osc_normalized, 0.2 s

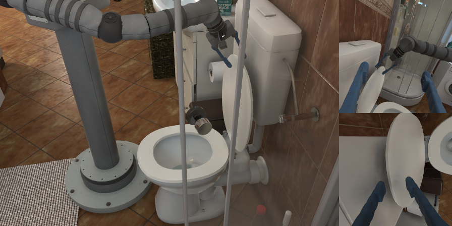R 672 199 883, 33 38 -86, -66 -56 -50, 49. L 391 324 1063, 81 -58 -8, -58 -81 9, 124. Camera 1066 -864 1507, -44 65 -62, 85 53 -6

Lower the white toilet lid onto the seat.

[0.028, 0.020, -0.118, 0.000, 0.000, 0.000, 0.21, 0.000, 0.000, 0.000, 0.000, 0.000, 0.000, -1.00]
